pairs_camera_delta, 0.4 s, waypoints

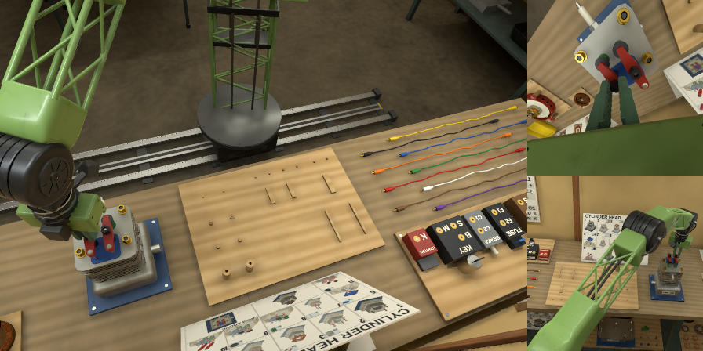R -336 116 641, -9 52 85, 99 10 5, 13. Base. Camera 864, 9 -53 -85

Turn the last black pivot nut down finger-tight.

position x=+1 y=+0 z=+0 rotation rx=+0.0 ry=+0.3 rz=+0.4 grip=+14 | base forward=+0 left=+0 turn_left=+0.0
